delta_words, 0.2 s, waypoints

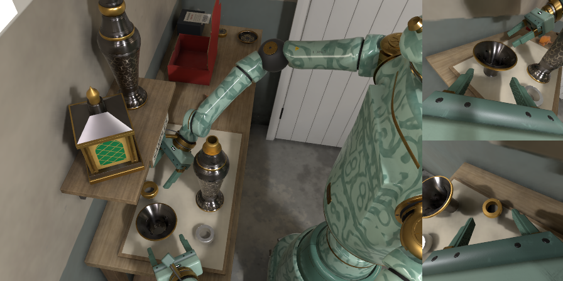R -136 942 608, -55 74 -39, -57 0 82, 82. L -98 943 378, -39 43 82, 90 0 43, 80. Base. Camera 1816, 2 78 62, 100 -2 0

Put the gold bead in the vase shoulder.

R left 3 down 4 near 4 tipaway 0 L left 3 down 3 away 5 B500500500
